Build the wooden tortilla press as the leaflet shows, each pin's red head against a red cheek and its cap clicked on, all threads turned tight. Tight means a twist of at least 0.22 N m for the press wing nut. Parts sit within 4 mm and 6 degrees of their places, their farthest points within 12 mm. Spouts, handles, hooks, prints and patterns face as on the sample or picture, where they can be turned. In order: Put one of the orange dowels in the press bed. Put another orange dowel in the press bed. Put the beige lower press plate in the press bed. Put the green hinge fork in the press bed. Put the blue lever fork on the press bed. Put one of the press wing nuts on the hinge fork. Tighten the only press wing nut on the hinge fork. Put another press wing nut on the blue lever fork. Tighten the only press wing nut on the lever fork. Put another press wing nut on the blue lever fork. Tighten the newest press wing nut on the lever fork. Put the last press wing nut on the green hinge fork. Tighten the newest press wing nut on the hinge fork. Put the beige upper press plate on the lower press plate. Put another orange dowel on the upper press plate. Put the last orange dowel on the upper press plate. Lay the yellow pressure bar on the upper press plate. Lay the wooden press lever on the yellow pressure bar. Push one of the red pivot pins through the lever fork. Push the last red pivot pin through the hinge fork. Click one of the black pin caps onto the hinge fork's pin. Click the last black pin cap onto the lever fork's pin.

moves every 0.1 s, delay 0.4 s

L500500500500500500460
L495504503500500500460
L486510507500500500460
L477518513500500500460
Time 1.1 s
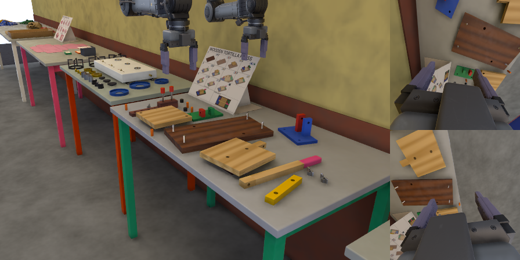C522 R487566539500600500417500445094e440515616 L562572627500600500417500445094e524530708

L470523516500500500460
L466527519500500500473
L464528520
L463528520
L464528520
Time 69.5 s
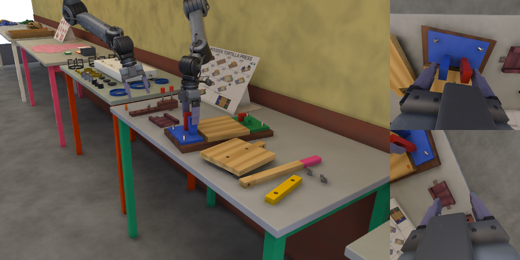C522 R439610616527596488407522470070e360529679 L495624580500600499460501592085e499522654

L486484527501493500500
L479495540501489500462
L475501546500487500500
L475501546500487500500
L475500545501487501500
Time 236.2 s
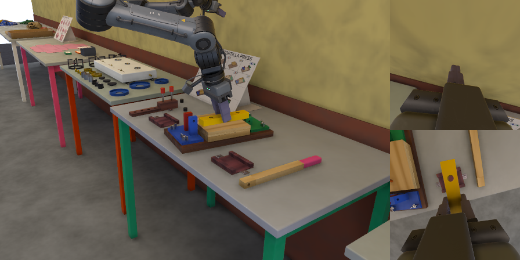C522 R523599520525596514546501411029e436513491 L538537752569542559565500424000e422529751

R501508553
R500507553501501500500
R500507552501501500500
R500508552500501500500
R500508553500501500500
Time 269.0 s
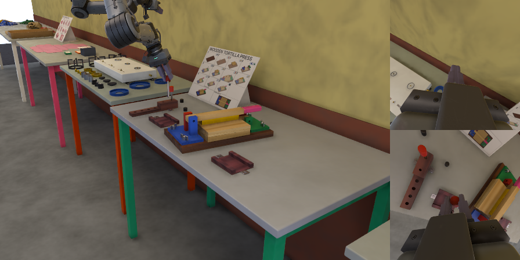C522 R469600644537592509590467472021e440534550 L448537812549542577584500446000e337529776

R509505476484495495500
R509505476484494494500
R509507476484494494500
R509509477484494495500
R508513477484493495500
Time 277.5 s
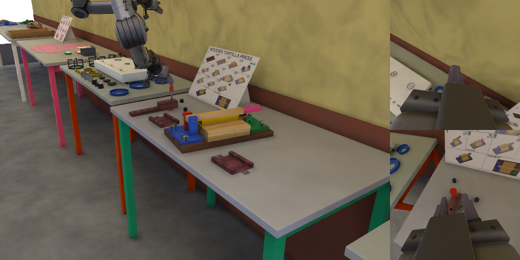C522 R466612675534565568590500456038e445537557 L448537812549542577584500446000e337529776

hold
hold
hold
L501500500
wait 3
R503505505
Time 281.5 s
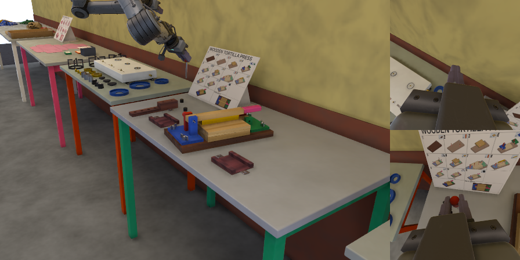C522 R492582679547568556576501435021e457532558 L448537811549542577584500446000e338529776

R546485489498515504500
R543486489498514503500e507512531
R534490491498511503500e508509528
R523493494498508502500
R511497497499504501500
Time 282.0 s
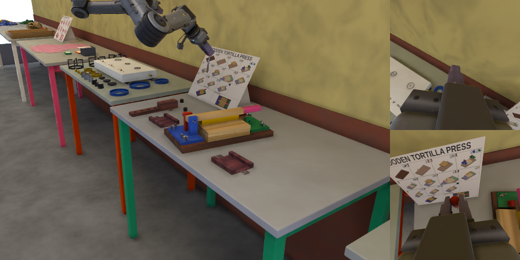C522 R520574672557574537553501415021e462535567 L448537811549542577584500446000e338529776

R503499499
hold
hold
hold
B504507500
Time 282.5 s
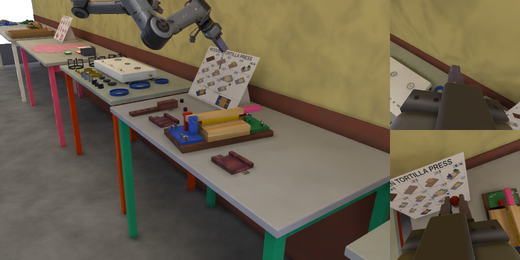C522 R534570669559577526540501408021e465540580 L448537812549542577584500446000e338529776

B510519501
B516532502
B521543502
B524549502
B525550503
B523547503
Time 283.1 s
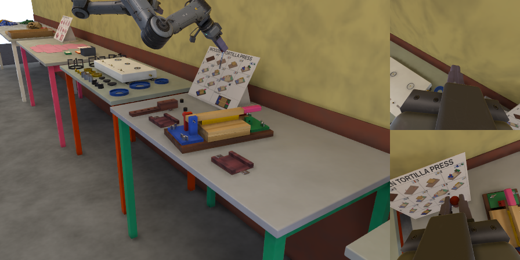C522 R534570672559577526540500408021e465540583 L448537815549542576584500446000e338529780

B520540502
B515530501
B509517501
hold
hold
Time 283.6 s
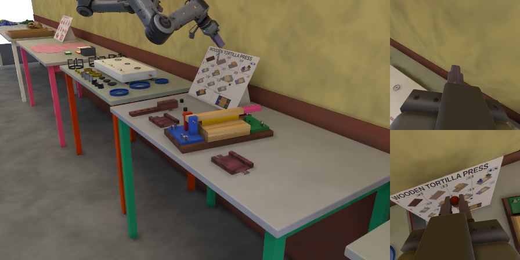C522 R532570704558577527541501409021e464540613 L445536845548542577585501447000e335529808

hold
hold
hold
hold
R492505496501499497500
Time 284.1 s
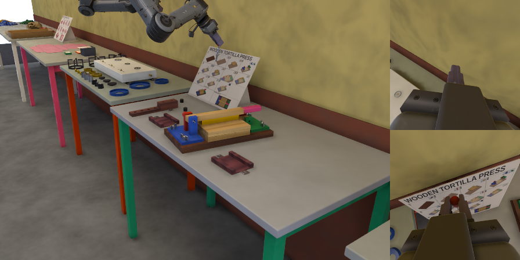C522 R532570713558577527541500409021e464540623 L444537855548542577585500447000e334529818

R484511492503498494500
R479514488503498493500e505468452
R478514487504498493500
R478515487504497493500
R476516487504498492500
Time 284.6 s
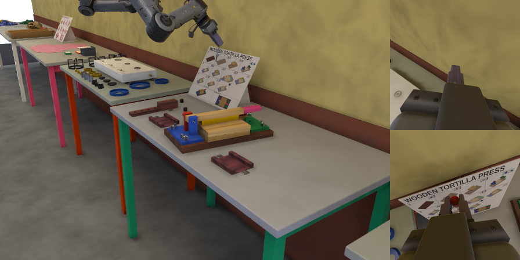C522 R530570713559576527542500409021e464538620 L444536855548542577585500447000e334529818

R476515486505498492500
R476515485505498492500
R474517484505498490500
R471519483506498489500
R474516485505499491500
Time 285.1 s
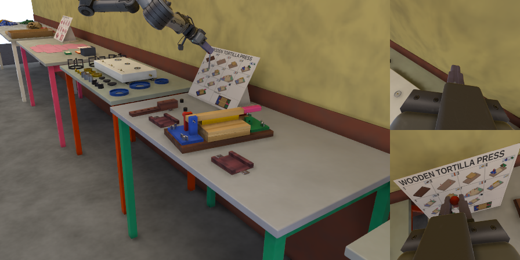C522 R518579706567565535546500411021e465524600 L444537855548542577585500447000e334529818

R482511488503500493500
R492506494502500496500
hold
R500500500
hold
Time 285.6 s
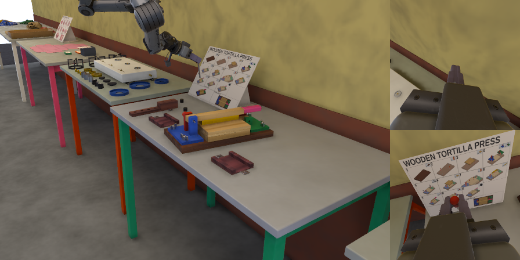C522 R502588697575549544550501413021e456527596 L444537855548542577585500447000e334529818

hold
hold
B500499504
B500499516
B500500533
B500500548
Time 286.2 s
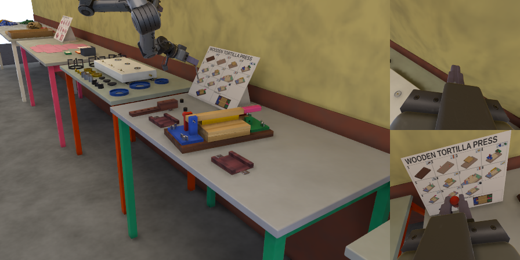C522 R500590696577546545550500413021e453529596 L444537855548542577585500447000e334529818

B500500558
B500500561
B500499558
B499499548
B499500533
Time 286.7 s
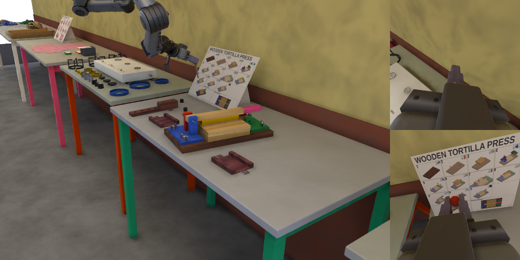C522 R500590707572546552558500418021e463529603 L429537860540542581589500455000e323529813

B500500515
hold
hold
hold
hold
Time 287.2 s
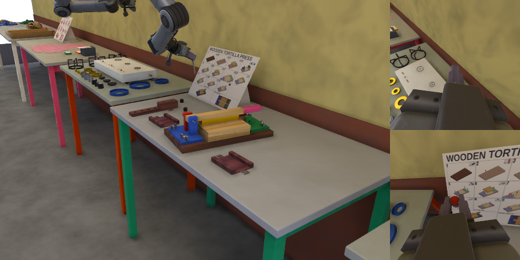C522 R496590731561546565573500431021e479529622 L396537867524542588596500474000e302529800

hold
hold
R503503492496497503500
R507505483493493507500
R511506477490491509500
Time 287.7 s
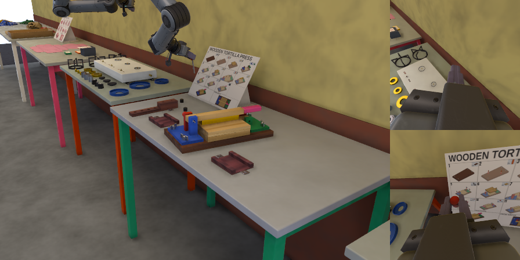C522 R496590731561546565573500432021e480529622 L396537867523542588597500474000e301529800

R511507475488490509500
R510507475488490509500
R510507474488490509500
R510507474487490508500
R510507473487490507500
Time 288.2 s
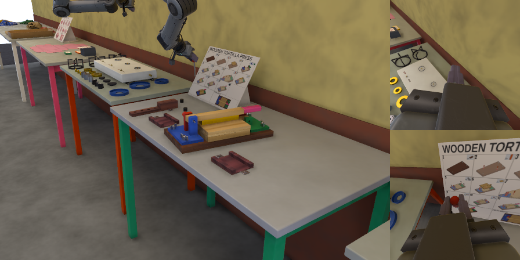C522 R499592724549559564580500440021e487517617 L396537867523542588597500474000e301529800

R511507473487490507500
R511507473486490507500
R511507473486490506500
R511506473486491505500
R511506472486491505500
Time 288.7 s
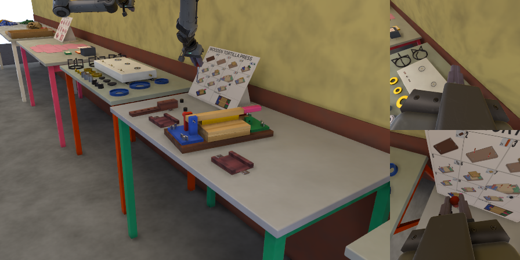C522 R504596709527579555590500456021e493495611 L396537867523542588597500474000e301529800

R511506472485490505500
R511506472485490504500
R511505473486490503500
R511506472485490502500
R512506472485490502500
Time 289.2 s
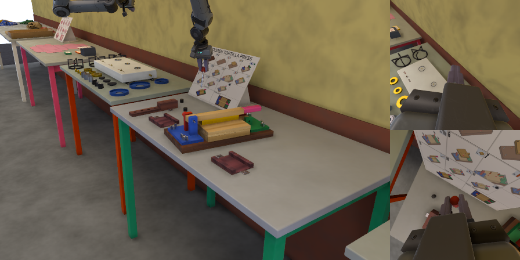C522 R511600694509593535596501473021e495488611 L396537867523542588597500474000e301529800

R513505472485490502500
R513504472485491501500
R513504472485491500500
R513505472485490499500
R514505472485490499500
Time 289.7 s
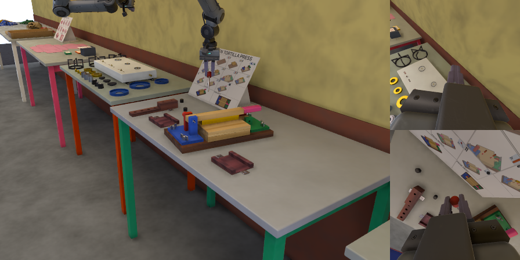C522 R517603678500600509600501492021e497491614 L395537867523542588597500474000e301529800

R514504472485490499500
R514503472485490498500
R514503472485490497500
R515505472485491496500
R515507473486491496500
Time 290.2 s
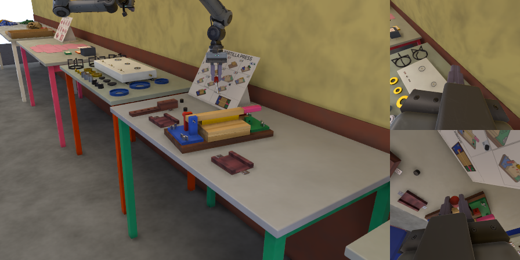C522 R525605662501598480599501510021e499497620 L395537867523542588597500474000e301529800

R515511473486490496500
R515516474487490495500e501512512
R512525478489492495500
R510533482491494496500
R506538489494496497500
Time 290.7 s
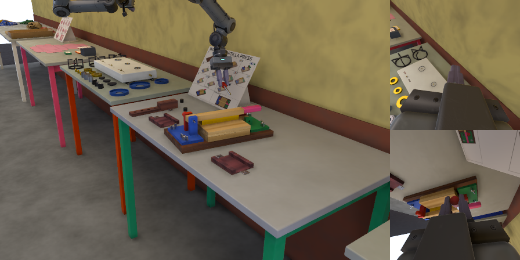C522 R533608646513588455596501528021e500502625 L396537867523542588597500474000e301529800

R503539495
R501534499500499499500
R500525500
R499513500500500500500
hold
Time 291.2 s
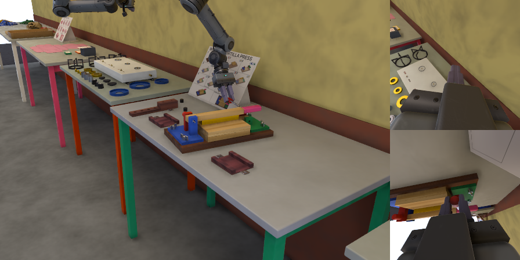C522 R539625637524578442592501539021e499513633 L395537867523542588597500474000e301529800

hold
hold
R500500501
hold
R501500500
R502500500500499500500
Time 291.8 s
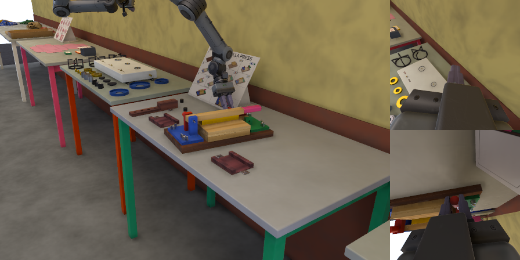C522 R539634636525578442592500540021e496520638 L395537867523542588597500474000e301529800

R503500500
R503500498
R502500497
R501500496
R501500496
R502500495
R502500496
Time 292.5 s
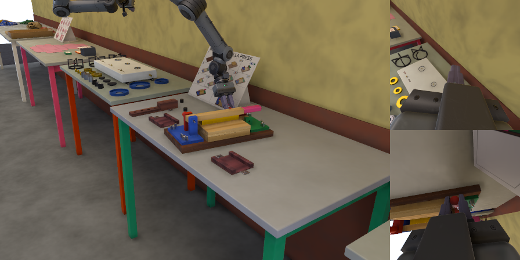C522 R540634636525578443591500541021e496519638 L396537867523542588597500474000e301529800

hold
R501500499
hold
hold
R502500496
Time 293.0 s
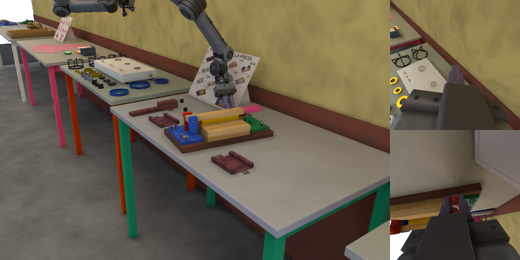C522 R541634634525578443591501541021e496519637 L396537867523542588597500474000e301529800

R503500492
R504500490
R504500489
R505500488
R506500487
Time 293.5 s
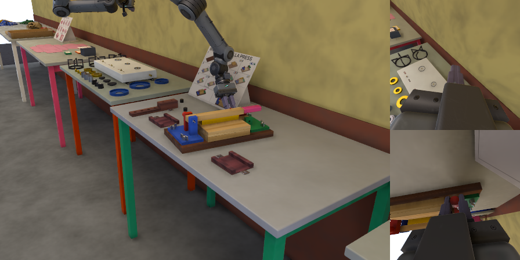C522 R541634633525578443591500541021e496519637 L395537867523542588597500474000e301529800

R506500485
R507500484
R507500484
R506500486
R504500488
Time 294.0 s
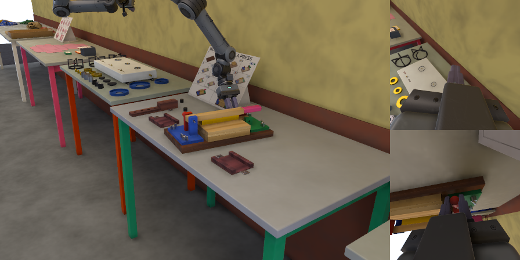C522 R544634627525578443591501541021e496518635 L396537867523542588597500474000e301529800

R504500491
R503500493
R502500495
hold
hold
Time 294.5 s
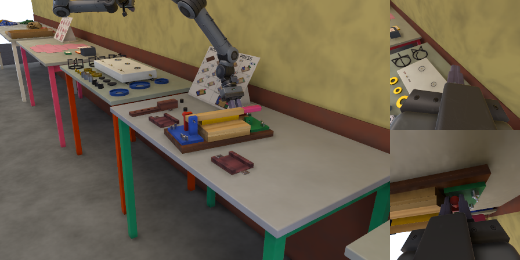C522 R548634619525578443591500541021e496517633 L396537867523542588597500474000e301529800

hold
hold
hold
R499500500
hold
hold
R499500500
R499500501500501500510
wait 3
R500499501
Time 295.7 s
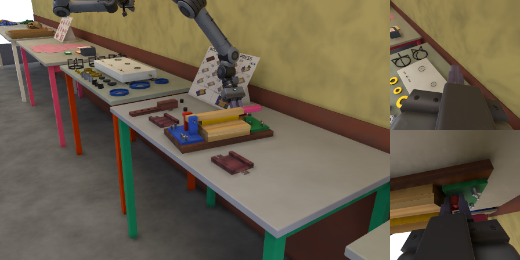C522 R548634617525578443591500541021e496517632 L396537867523542588597500474000e301529800

R498492505
R496484510
R496477511
R496473509
R497466505
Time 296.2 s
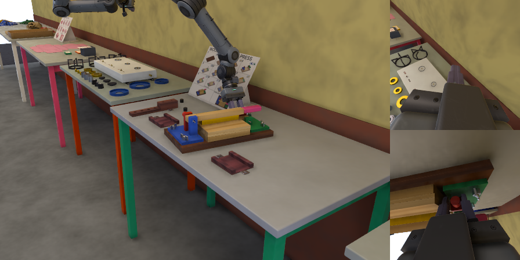C522 R548634617525578443592500540031e496517632 L396537867523542588597500474000e301529800

R499463501
R501469499
R501478499
R500489500
hold
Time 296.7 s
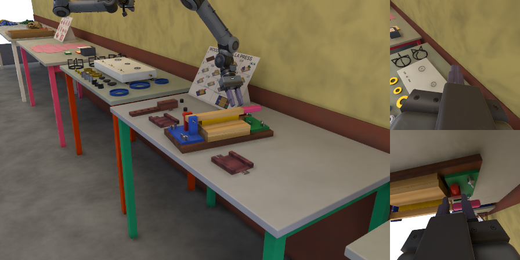C522 R546620622525578443592500540031e498507626 L395537867523542588597500474000e301529800

hold
B499500500
R500500500 B492502500
B480505500
B466508500
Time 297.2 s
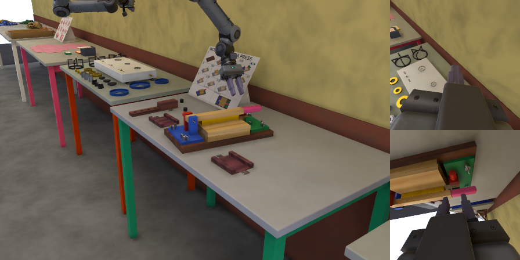C522 R546610622525578443592500540031e499500621 L396537867523542588597500474000e301529800

B454511500
B447513500
B444513500
B446513501
B451512501
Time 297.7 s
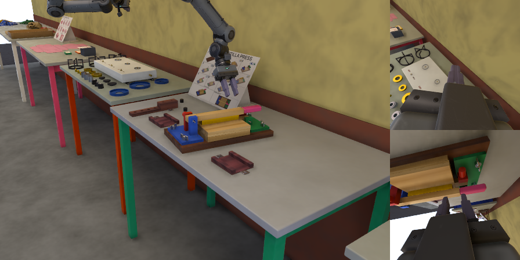C522 R537610616525578443592500540031e491500617 L386537861523542588597500474000e294529795

B460510500
B472506500
B486503500
hold
hold
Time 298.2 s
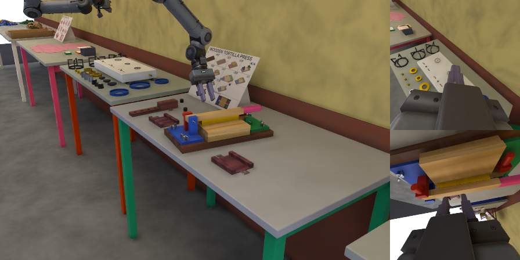C522 R511610599525578443592500540031e466500600 L360537844523542588597501474000e269529778

hold
hold
hold
hold
R497500512499496500509
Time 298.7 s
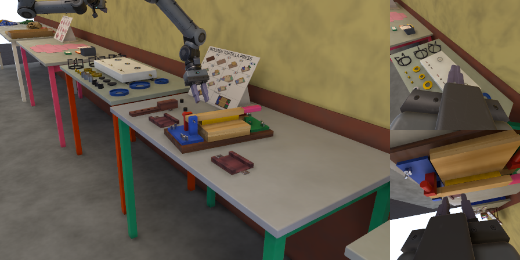C522 R507610596525578443592500540031e459500596 L356537842523542588597500474000e262529774

R493500526499492499500
R489500538499488499500
R487500545498485499500
R486500550498484499500
R486500552498483498500
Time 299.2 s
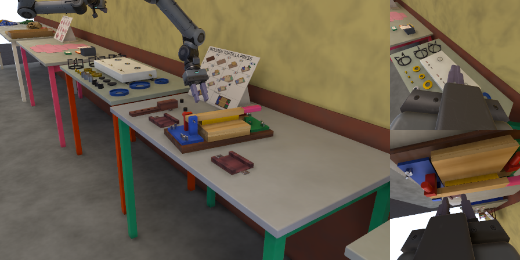C522 R506610600528578443590500544031e460501596 L356537841523542588597500474000e262529774

R486500552498483498500
R485500551498483498500
R485500552498483498500
R485500552498484498500
R485500552499484498500
